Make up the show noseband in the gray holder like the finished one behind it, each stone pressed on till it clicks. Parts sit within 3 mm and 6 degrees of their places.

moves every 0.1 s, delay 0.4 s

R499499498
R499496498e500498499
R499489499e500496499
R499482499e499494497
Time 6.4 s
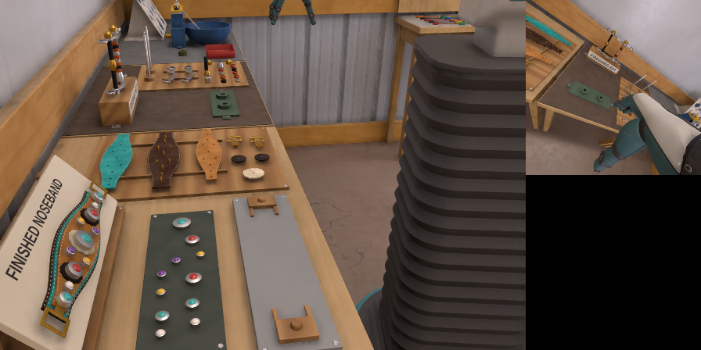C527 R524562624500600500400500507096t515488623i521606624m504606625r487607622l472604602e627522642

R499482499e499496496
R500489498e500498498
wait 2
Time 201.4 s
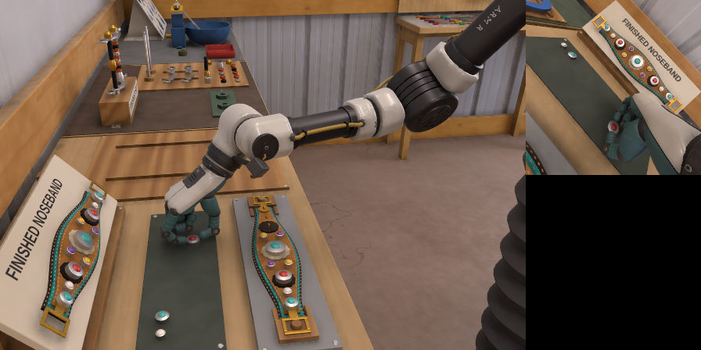C527 R470623427497600499410497457011t517527607i518563608m507543574r490540566l478539560e571565453

Ri500495498m500500497r500500497l500500498
Rm500500497r500500497l500501498
Rm500500497r500501498
hold
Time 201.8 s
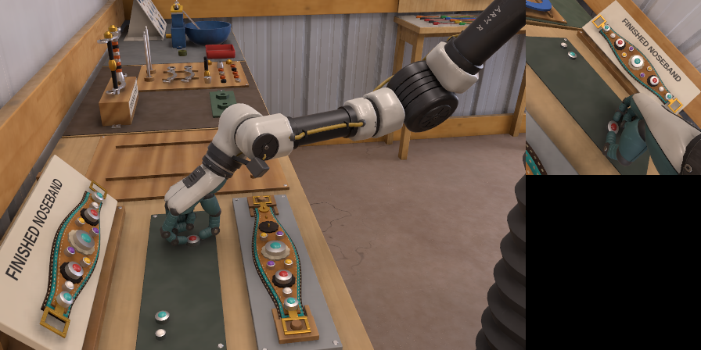C527 R470623427497600499410497457010t518528606i518563608m507543571r490540563l479539557e571565453

R501493500
R501482499m500501499r500501499l500501499
R505472500
R512470501
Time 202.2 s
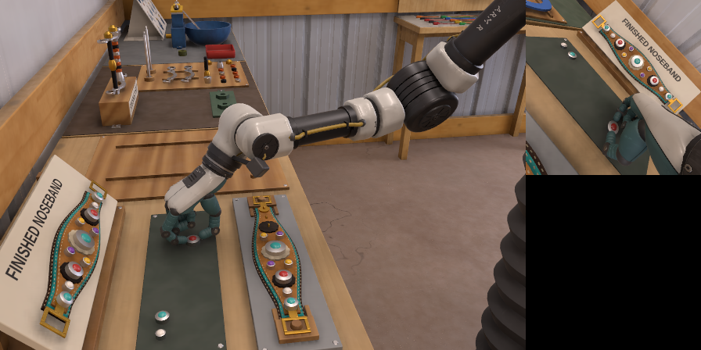C527 R470623427497600499410497457010t518528606i518563608m507543566r490541559l478540554e571565453

R526477504
R543488506
R556496508500500500500t499502499i501494498r500500499
R561498508t499503498m500500499r500501498l501500499
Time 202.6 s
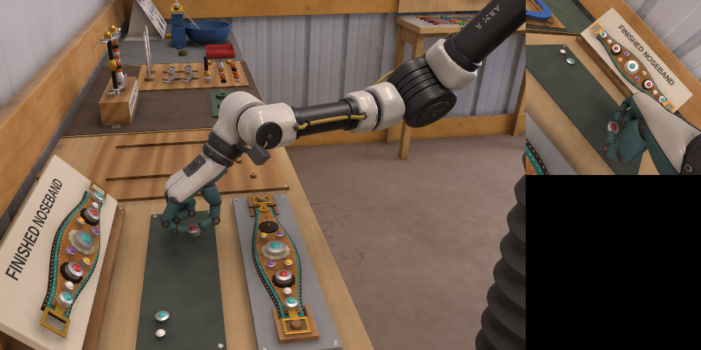C527 R472615427497600499410497458011t518528606i518563608m507544565r490542558l478541553e573563458

R555498507t499504498i501493497m500501498
R543499505t500505497i502492496l500500499
R528499503t500505497i502491496
R512499500t500506497l500500499
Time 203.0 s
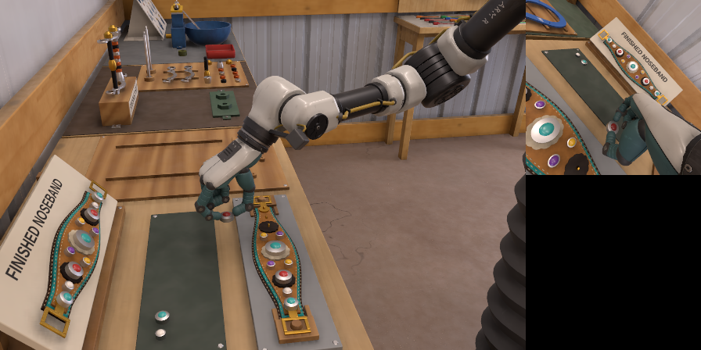C527 R488612430497600499409497458011t518528607i518563608m507544565r490542558l478541553e582560472

R503499499t500503498i501493497r499501499
Rt499501498i500495497
Rm500499501r500500501l500500501
hold
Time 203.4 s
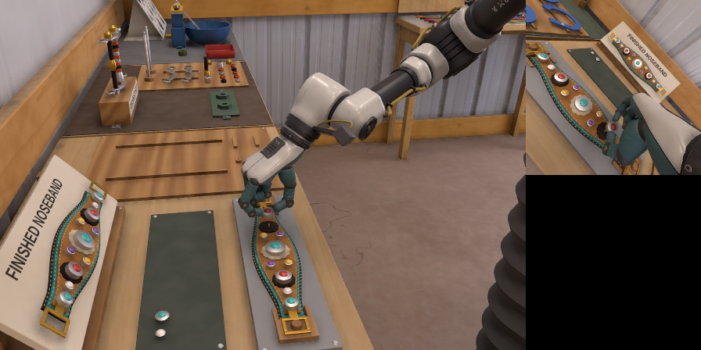C527 R504612432497600499409497458011t518528607i518563608m507545563r490543557l478541552e593550487

hold
hold
R499499498
hold
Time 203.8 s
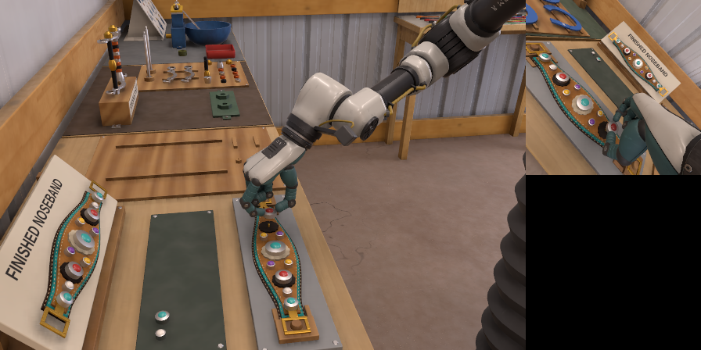C527 R504612432497600499410497458011t517528607i518563608m507545564r490543557l478541551e593550487

hold
hold
hold
hold
hold
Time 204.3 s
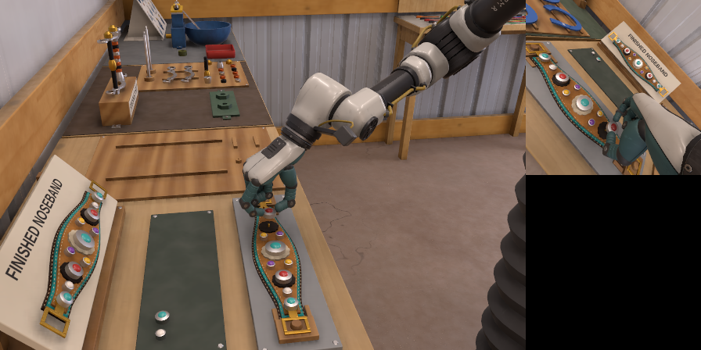C527 R503612432497600499410497458011t517527607i518563608m507544564r490543557l478541552e593551487

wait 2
R500505499
R500512499
R500514498
R500510498
R500505499
hold
Rt500502499i501495498m500500501
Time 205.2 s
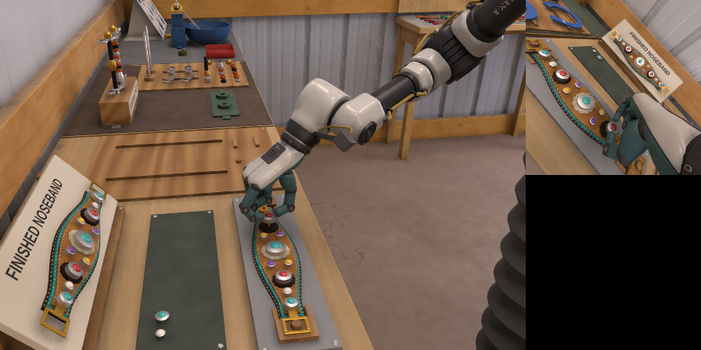C527 R503615432497600499409497458011t517527607i518563608m507544564r490543557l478541552e594553485

hold
Rt500503499
R501502499t500507497i502491496r500499501
R501506499t501513494i503485492
R500510499t501519491i504480488m500500499r499500500
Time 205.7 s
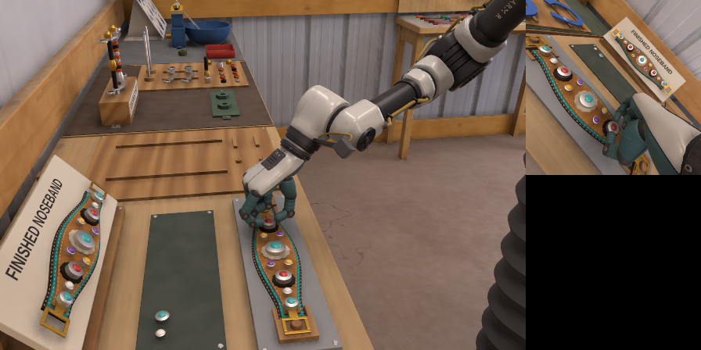C527 R503617432497600499410497457011t517528606i518563608m507544564r490543557l478541552e595556483

R500513499t502521489i504478486r499501499
R500514499i504478487m500501498r500501498l501500499
hold
R500510500
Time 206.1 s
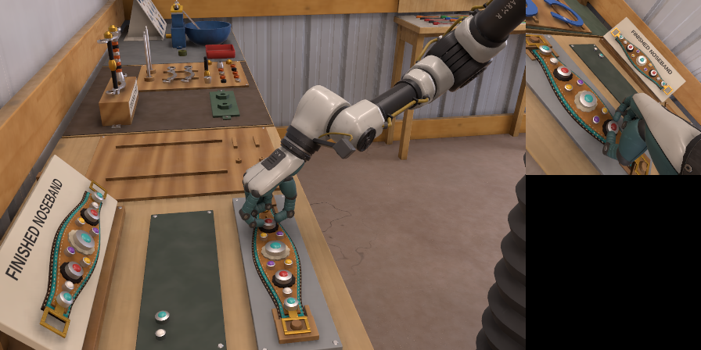C527 R503617432496600499410496457011t518528606i519563608m507544565r490542558l478541552e596556482

R500503500
R500499499
hold
R500500499
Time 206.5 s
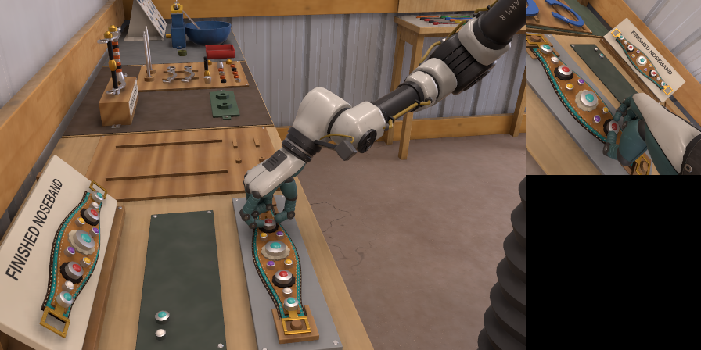C527 R504618432496600499410496457011t517528606i518564607m507545563r490543557l478541551e596557481

hold
hold
Rt501512495i502488494
Rt500499500i500499500
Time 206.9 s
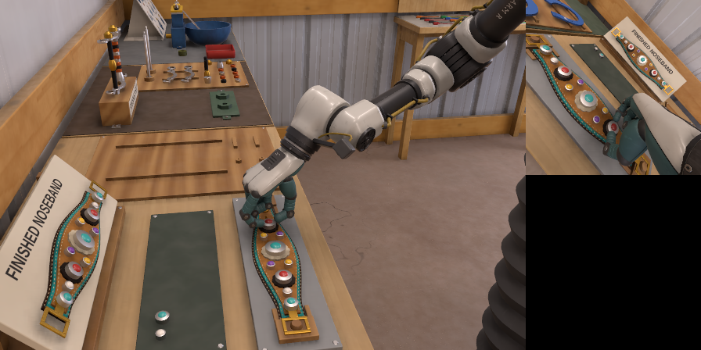C527 R503617432497600499410497457011t517528607i518563608m507545563r490543556l479541551e595556482

Rt500497500i500502500
Rt500495501i500504500
Rt499494501i499508500m500499503r500499502l500499502
Rt500498499m500499507r500498504l501497503
Ri499503500m500498507r500499503l500498505
Rt500502499i500500499m500499507r500499507l500499503
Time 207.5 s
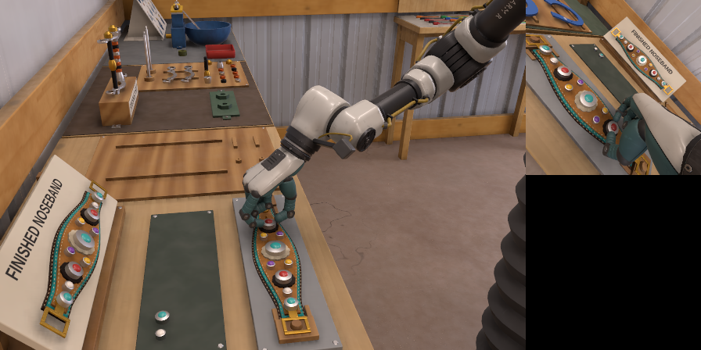C527 R503617432497600499410497457013t517527607i518564608m507545563r490543556l479541551e595556482

R500494499t500501500m500500505r500499505l500500502
R500487499r500499505l500500502
R495483492
R487486478l500500502
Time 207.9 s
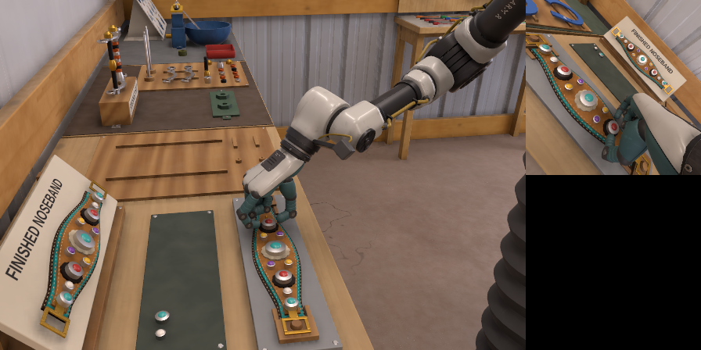C527 R503618432497600499410497458018t517523606i517570608m507543570r490541560l479539555e595556482

R478491464t501505500i501495501l501500503
R473496454t500502499i500498499l501500502
R470498450t501509497i502491497m500500498r500500498l500501499
R469499448t500501499i500497499m499500500r499500500l500501500
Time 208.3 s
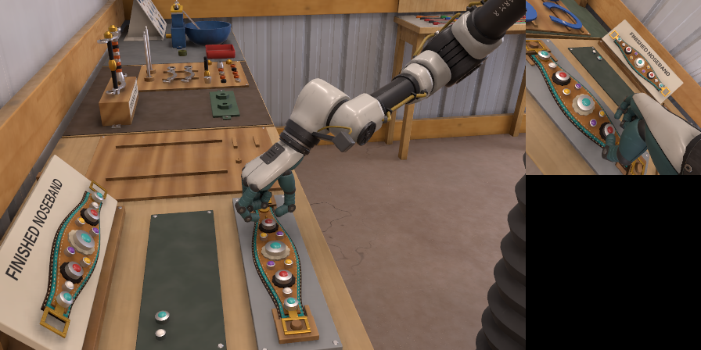C527 R501613429497600499409497458017t517524607i517570607m507544574r490540566l478539557e593556481

R469499449t501509497i502490497m500500498r500500498l500500499
R470498450t500499501i500499501m500500501r500500501l500500501
R471498451t500498502i499503502
R470498450m500500502l500500501
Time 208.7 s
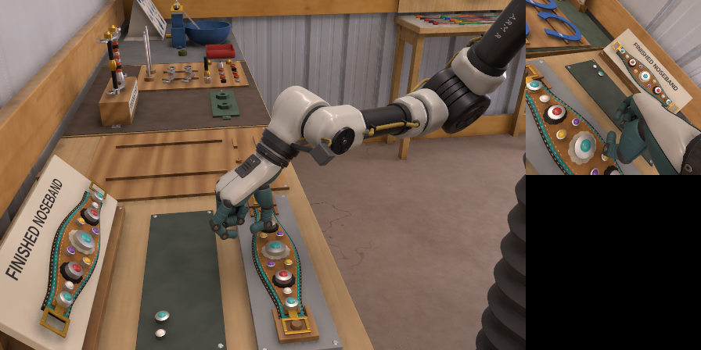C527 R492612413497600499409497458009t517530605i518564606m507544573r490540565l479539558e588569461

R471501451
R471504452t500499500
R475506457
R481506466
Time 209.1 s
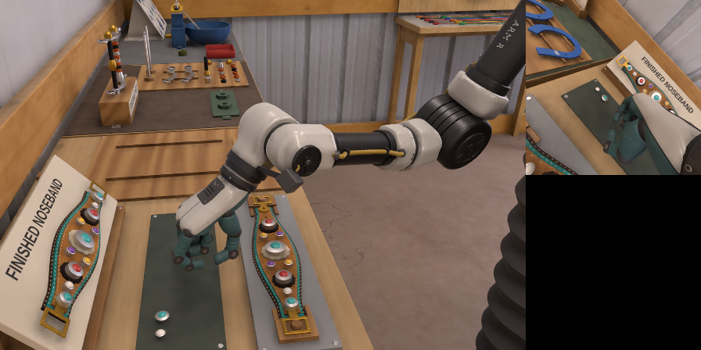C527 R479612393498600499410498457008t518530606i518563607m506544573r490540566l478539559e578573434

R489504479
R496501491
hold
hold
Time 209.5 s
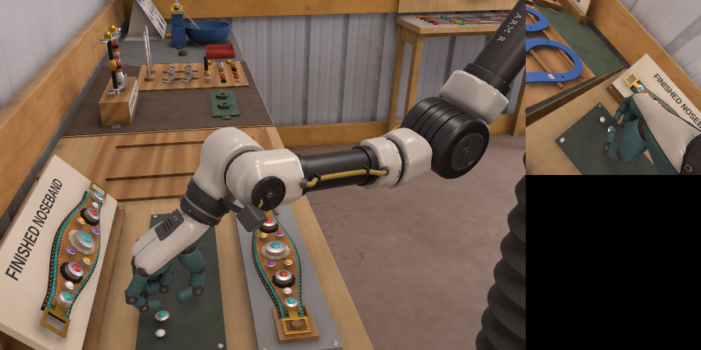C527 R468614375498600499410498457010t517529606i517565608m506544574r490540566l478539559e568567413

hold
hold
R501498500
hold
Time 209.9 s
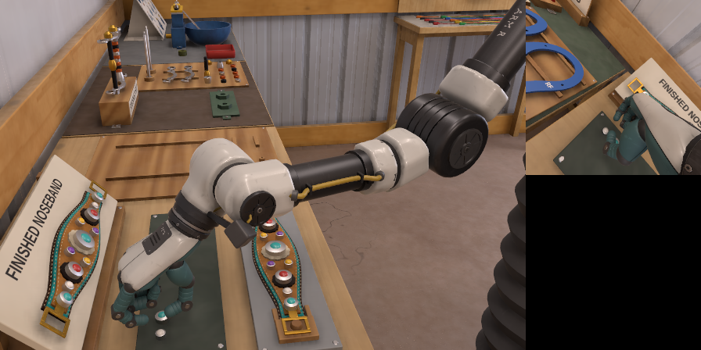C527 R466616371497600499410497457010t517529606i517565608m506544574r490540566l478539559e564564408

hold
R502506501
R502514500
R502518500
R501514499
R502507500
hold
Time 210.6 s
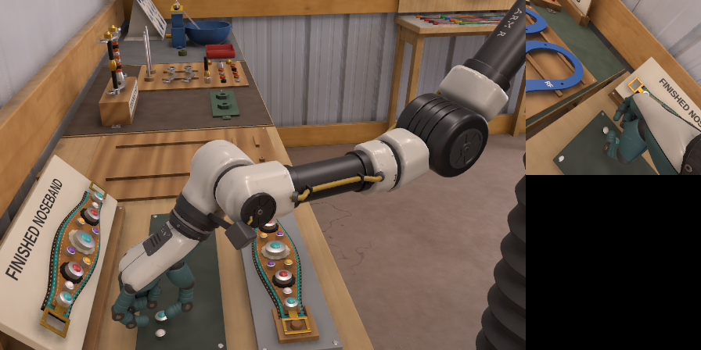C527 R466617372497600499410497458010t517529606i517565608m506544574r490540566l478539559e565564408

R502499500
Rt500505500i501495500
hold
Ri501495500
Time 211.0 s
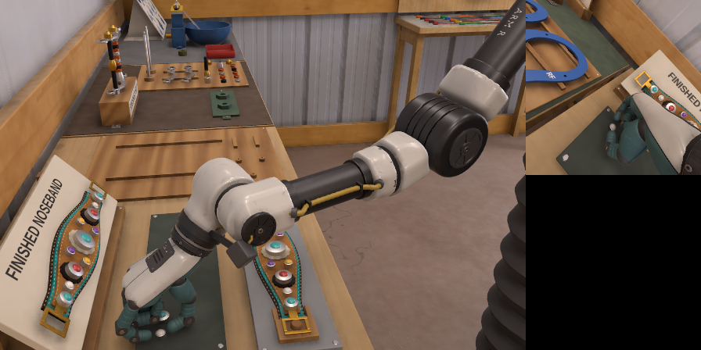C527 R466623372497600499410497457010t517529606i517565608m506544574r490540566l478539559e564563407

Rt500502500i500495500
Ri500495500
Rt500497500i500499500
Rt501501498i501498498m500500499r500500499l501500499
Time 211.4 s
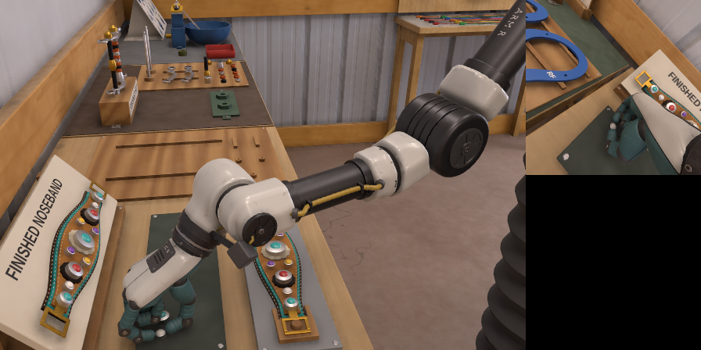C527 R466623372497600499410497458003t518533606i518560608m506544574r490540566l478539559e564563407

Rm500500497r500500497l501500498
Rt500504498i500496498
Rm500500497r500500497l500500497
Rt500503499i501495498m500500497r500500497
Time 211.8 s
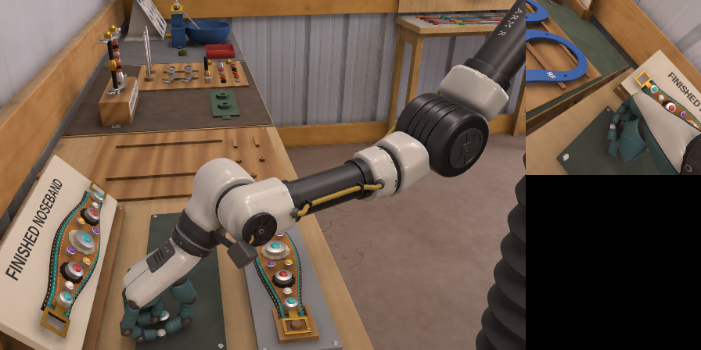C527 R466623372497600499410497458004t517532607i518558608m506544574r490540566l478539559e564563407

Rt500504498i501494497m500500497l500500498
Rt500505498i501493497m500500497r500501498l500501498
Rt500506498i501492497m500500497r500501498
hold
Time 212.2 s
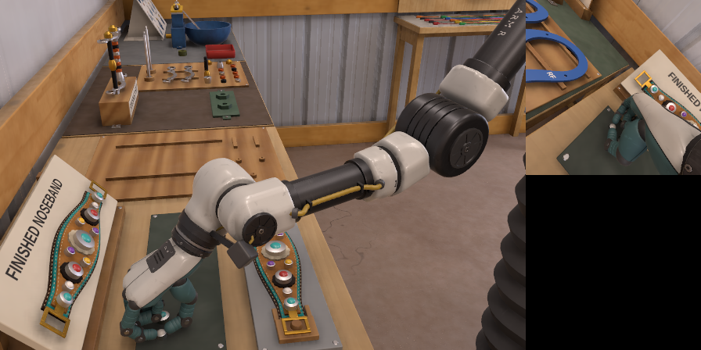C527 R466623372497600499410497458002t518534606i518558608m507544570r490540562l479539556e564563407

Rt500507496i502491495m500500497r500501497l500501498
R501493500
R501482500
R502474503t500507496m500501498r499501498l500501498
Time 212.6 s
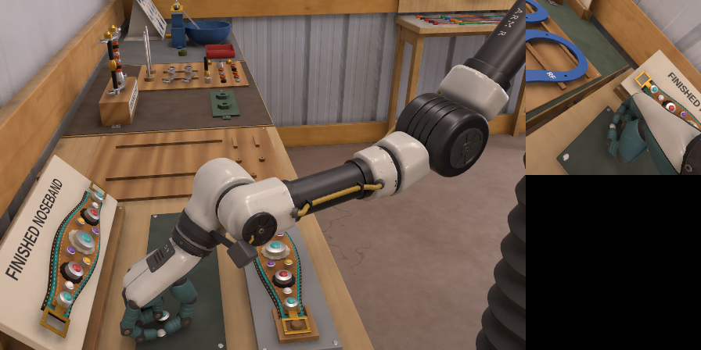C527 R466623372497600499410497458002t518534606i518558608m507544567r490541560l479540554e564563407

R506472510
R513479522
R520488536
R526496545500500500500
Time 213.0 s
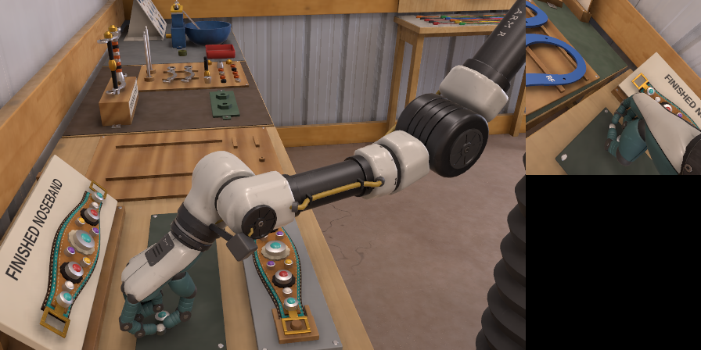C527 R466619372497600499410497458002t518534606i519557608m507544564r490542557l478541552e565564408

R528498549
R528498550
R528499551
R527499551
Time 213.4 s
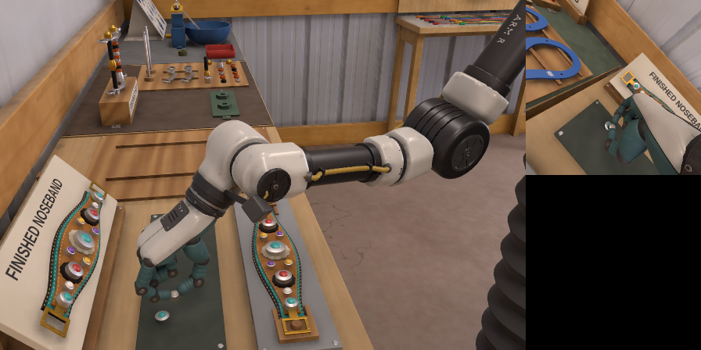C527 R471613382497600499409497458002t518534606i519557608m507545563r490542556l478542551e569568416

R527499550
R528498550
R528499551
R527499550
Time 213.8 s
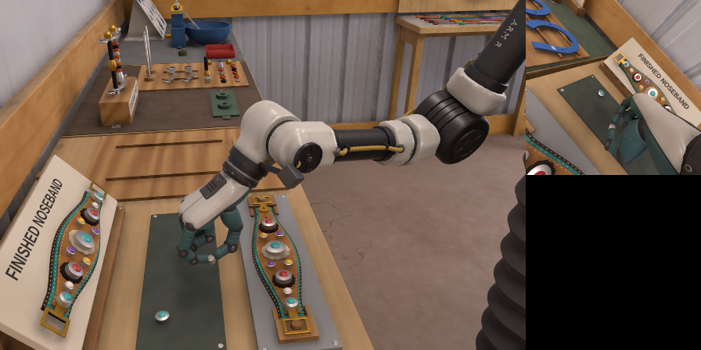C527 R482613402497600499409496458002t518534606i519557608m507545563r490542556l478542551e579573438

R527499550
R524498543
R519498534
R512499521
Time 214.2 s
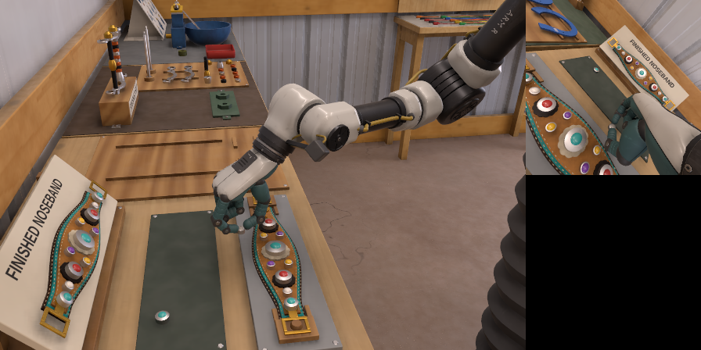C527 R494613425497600499409496458002t518534606i519557608m507545563r490542556l478542551e589562473

R506499509
hold
hold
hold
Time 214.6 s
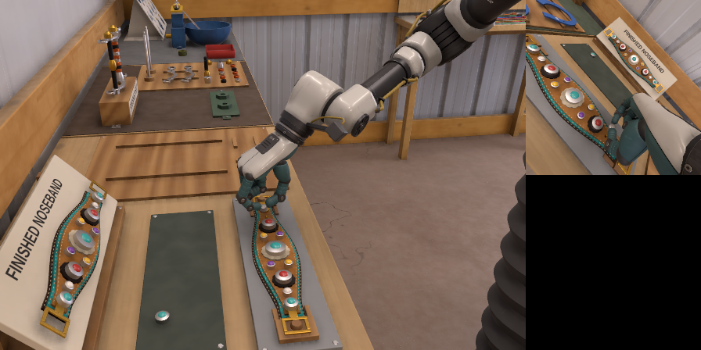C527 R501612439497600499410496458002t518534606i519557608m507545563r490542556l478542551e591545490

hold
hold
R500499499
R500499498
hold
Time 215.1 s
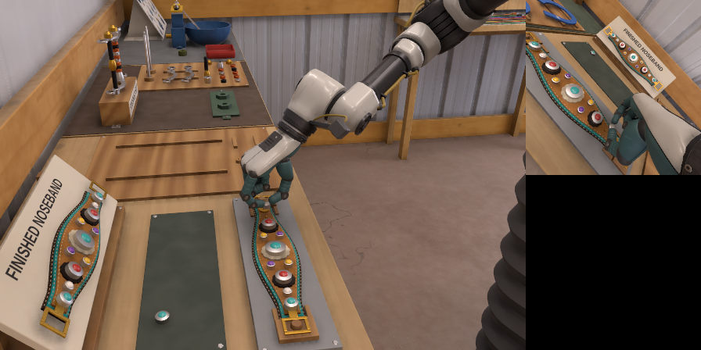C527 R502612440497600499409497458002t518534606i519557608m507545563r490542556l478542551e590540493

hold
R500499499
hold
hold
hold
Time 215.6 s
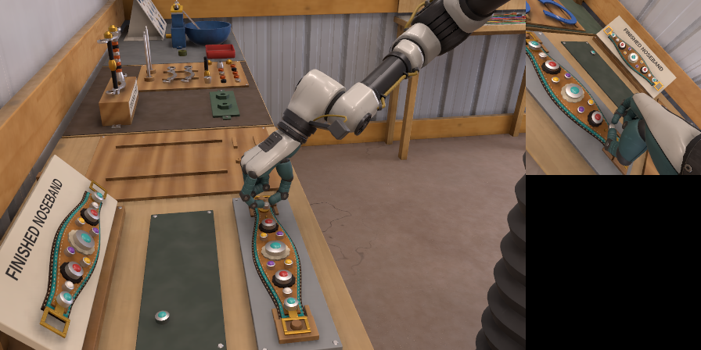C527 R502612440497600499409497458002t518534606i519557608m507545563r490542556l478542551e590541493

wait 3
R500505499
R499512499
R500514499
R500510499
R500505499
hold
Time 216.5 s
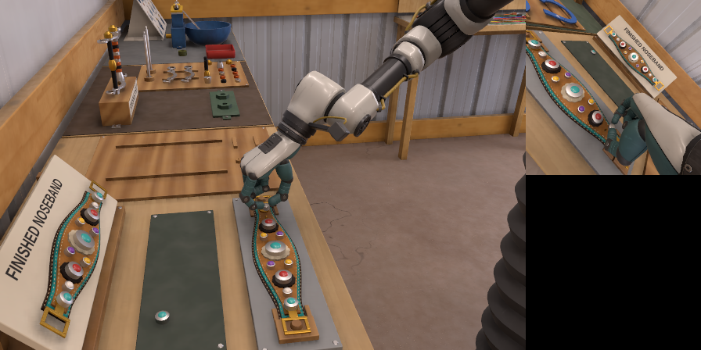C527 R502614440497600499409497458002t518534606i519557608m507545563r490542556l478542551e591542493

hold
R500504499t501509496i502489493r500501500
R500508499t502516491i503483488m500500501r500500501l501499501
R500511499t503521487i504479484
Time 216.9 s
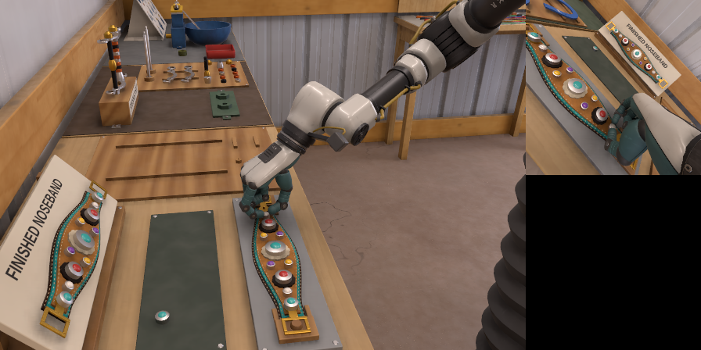C527 R502618440497600499410497458002t518534606i519557608m507545563r490542556l478542551e593548489

R500514499t502522487i503479485
R500514500t503522487m500500499r500501499l500500499
R500512500t503522488
R499506500
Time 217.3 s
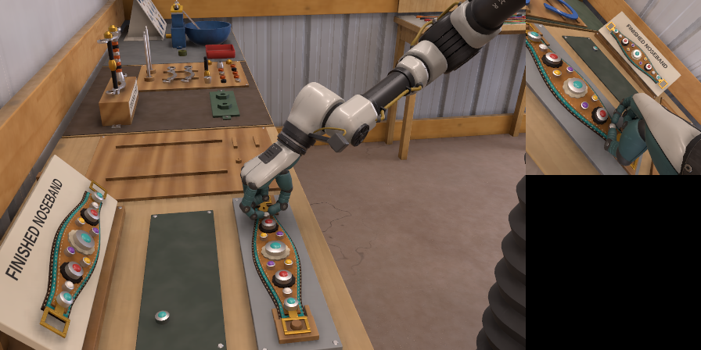C527 R502618440496600498410496457002t518534605i519558608m507545564r490542557l478541552e593549488

R500500500
R500499499
hold
hold
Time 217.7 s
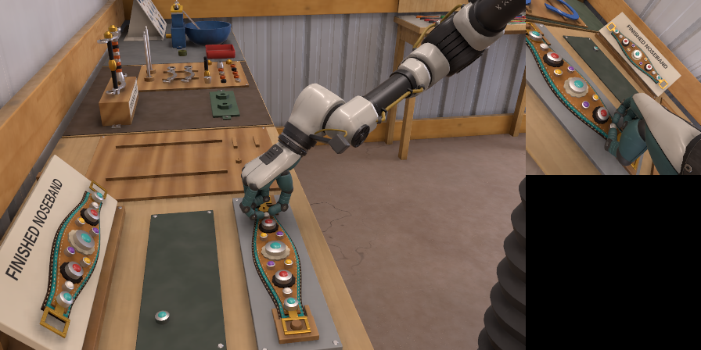C527 R502618440496600498410496457002t517534605i519558607m507545563r490543556l478541551e593550487

Rt502517490i503483489
Rt501506497i501494497
Rt500499500i500501500
Rt500496501i500503500
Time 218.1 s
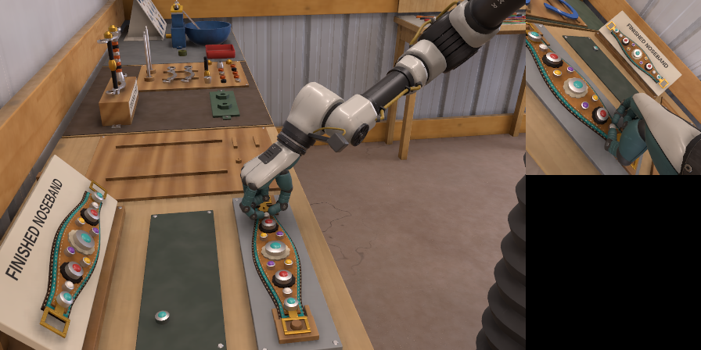C527 R502618440497600499410497458002t517534606i519558608m507545563r490543556l478541551e593548489

Rt500494501i500505500
Rt500495501
R500498499t500500499i499504500m500499504r500499502l501499502
Rt500501499m500498507r500500504l501498505
R500497499m500499509r500499504l500499504
R500490499r500498506l501498504
R498484497m500501504l500499504
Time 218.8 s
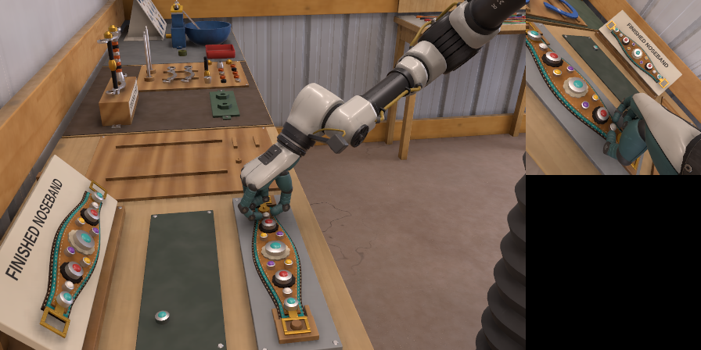C527 R502619440497600499409497458010t517528607i519562608m507545563r490543556l478541551e593549488

R491484486m500500502r500500503
R483489472t500496500i499504499m500500502r500500502l500501503
R476494458r500500502
R472497451
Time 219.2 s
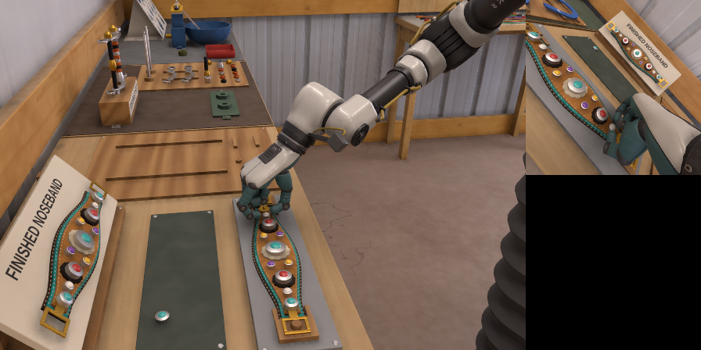C527 R502616440497600499409496458009t517529606i518564608m507543572r490541562l479539556e592546490

R470499448i500501500
R469499449
R470499450
R470498450
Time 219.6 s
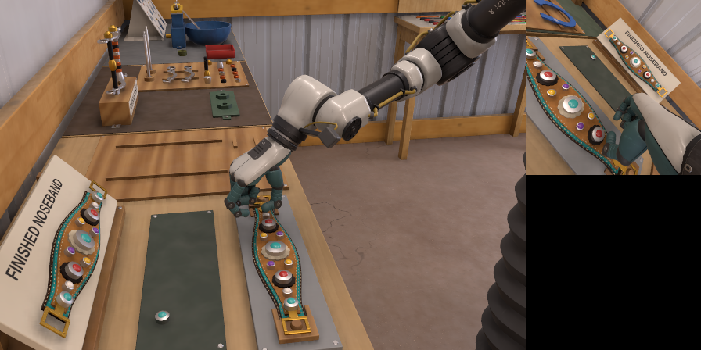C527 R495613429497600498409497458014t517526606i517567607m507543574r490541565l478539559e588561473

R471498450
R471499451
R471501451
R472503452
